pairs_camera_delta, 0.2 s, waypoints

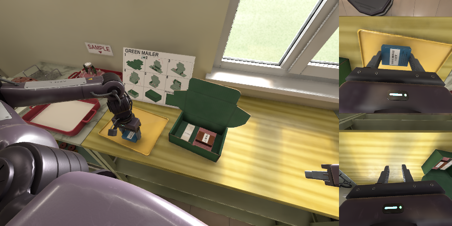R 427 181 391, 6 36 93, -99 -13 11, 35. L -184 103 659, 1 66 75, -94 -25 23, 74. Base. Head 30 49. Camera 1474, 0 -66 -75

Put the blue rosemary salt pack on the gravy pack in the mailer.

R: position x=+0 y=+0 z=+0 | L: position x=+44 y=-14 z=-18 rotation rx=+0.0 ry=+0.3 rz=+1.1 grip=-2 | base forward=+0 left=+0 turn_left=+0.0 | head pan=-0.2 tilt=+0.0
